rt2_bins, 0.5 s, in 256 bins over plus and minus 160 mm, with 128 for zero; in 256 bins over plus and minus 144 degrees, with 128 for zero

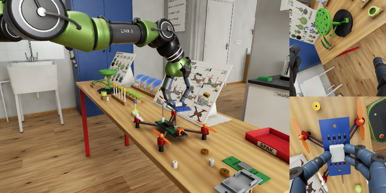R 544 -240 945, 0 1 -100, -93 38 0, 22, tips 0 -20 145, 12 19 146, -12 19 146. L 482 494 1065, 59 41 -70, -58 -39 -72, 126, tips 0 75 145, 12 -74 147, -12 -74 147. Base. Camera 47 -690 1148, 59 76 -27, 79 -62 -1

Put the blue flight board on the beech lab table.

0 94 55 83 128 128 117 241 128 128 128 128 128 128 128 128 128 128 128 128 128 128 128 0 128 128 128 128 128 128 128 128 128 128 128 128
